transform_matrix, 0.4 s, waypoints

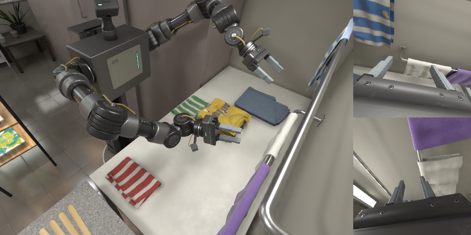R 768 -83 1146, 96 18 23, 22 4 -97, 40. L 773 173 1269, 92 -7 -39, -7 -100 0, 99. Base. Camera 821 -550 1649, -39 58 -72, 81 59 4
right matrix: 0.189 0.221 0.957 0.768 -0.982 0.045 0.184 -0.083 -0.002 -0.974 0.226 1.146; gripper: 0.040
left matrix: 0.389 -0.070 0.919 0.773 -0.024 -0.998 -0.066 0.173 0.921 0.003 -0.390 1.269; gripper: 0.099
base: 0.000 0.000 0.000

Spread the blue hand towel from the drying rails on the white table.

right matrix: 0.188 0.415 0.890 0.796 -0.982 0.077 0.172 -0.058 0.003 -0.906 0.422 1.183
left matrix: 0.033 -0.069 0.997 0.859 -0.004 -0.998 -0.069 0.249 0.999 -0.002 -0.033 1.391
